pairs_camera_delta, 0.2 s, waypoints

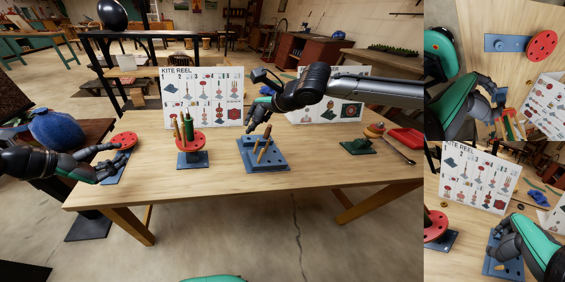R 122 -49 477, -34 69 63, 6 -66 75, 15, tips 15 26 125, 15 68 125, 7 43 74, -10 40 66, -22 39 59. L -277 35 421, 66 -39 64, 11 -79 -60, 32, tips 15 -24 124, 24 -70 126, 6 -71 125, -10 -40 66, -22 -39 59. Base. Head -5 32. Camera 1248, 2 -74 -68

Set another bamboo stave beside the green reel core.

R: position x=+36 y=+3 z=+11 rotation rx=+0.7 ry=-7.7 rz=-6.5 grip=-1 thumb thumb_x=+0 thumb_y=+0 thumb_z=+0 index index_x=+0 index_y=+0 index_z=+0 middle middle_x=+0 middle_y=+0 middle_z=+0 ring ring_x=+0 ring_y=+0 ring_z=+0 little little_x=+0 little_y=+0 little_z=+0 | L: position x=+0 y=+0 z=+0 thumb thumb_x=+0 thumb_y=+0 thumb_z=+0 index index_x=+0 index_y=+0 index_z=+0 middle middle_x=+0 middle_y=+1 middle_z=+0 ring ring_x=+0 ring_y=+1 ring_z=-1 little little_x=+0 little_y=+0 little_z=+0 | base forward=+0 left=+0 turn_left=+0.0 | head pan=+0.2 tilt=-0.1
